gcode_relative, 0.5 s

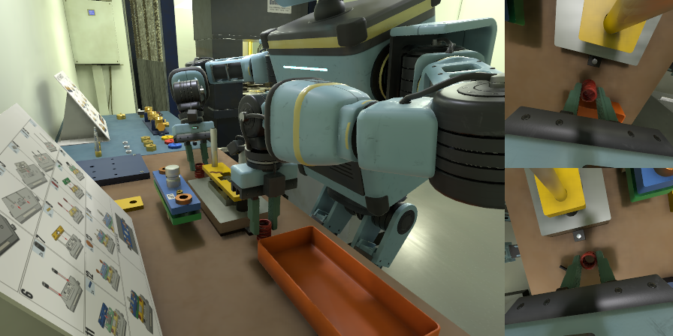R 359 -181 925, 0 34 -94, 100 -1 0, 28. L 349 179 924, 0 1 -100, -100 1 0, 28. Base. Camera 598 614 1226, -43 -83 -35, -89 45 1

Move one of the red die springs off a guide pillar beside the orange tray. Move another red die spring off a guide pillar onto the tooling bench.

T1 G91 G1 X0.3 Y0.6 Z-11.8 A-0.5 B-0.1 C0.0 S0.0
T2 G91 G1 X0.2 Y0.0 Z-11.4 A0.5 B0.0 C0.0 S0.1
